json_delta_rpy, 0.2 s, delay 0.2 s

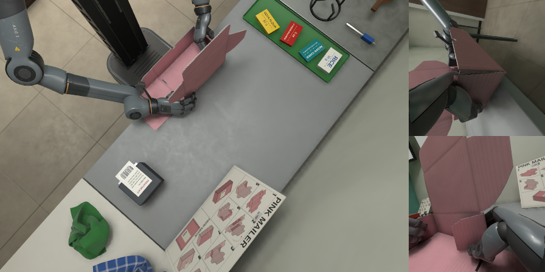R 527 -105 29, 7 84 -54, 94 13 32, 27, tips 17 24 124, 25 68 125, 6 68 125, -13 56 117. L 478 107 38, 72 12 -68, -9 99 7, 5, tips 17 -39 121, 25 -60 123, 6 -61 123, -14 -62 121. Base. Camera 767 -300 1011, -8 11 -99, 77 64 1

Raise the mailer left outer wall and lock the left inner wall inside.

{"right": {"grip": 0.27}, "left": {"position": {"x": -0.3, "y": -0.2, "z": -7.3}, "grip": 0.00}}
